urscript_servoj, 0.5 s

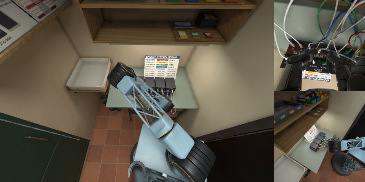R joints -60 75 -42 141 -11 -66 -42, 579 117 80, 67 14 -73, -29 95 -8, 5, tips 0 -17 175, 30 126 155, 0 12 178, -30 110 169. Torso joints 701. Base. Camera 8 224 999, 53 16 -83, 28 -96 0
servoj([-1.0444, 1.3065, -0.7390, 2.4538, -0.1950, -1.1465, -0.7276])
rq_move(247)
set_thumb([0.000, -0.017, 0.175])
set_index([0.030, 0.126, 0.155])
set_middle([0.000, 0.012, 0.178])
set_ring([-0.030, 0.110, 0.169])
set_torso([0.701])
set_base([0.000, 0.000, 0.0000])

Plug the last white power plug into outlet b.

servoj([-1.0135, 1.3524, -0.7215, 2.3747, -0.1837, -1.1210, -0.7240])
rq_move(255)
set_thumb([0.000, -0.002, 0.170])
set_index([0.030, 0.127, 0.155])
set_middle([0.000, -0.011, 0.168])
set_ring([-0.030, 0.113, 0.166])
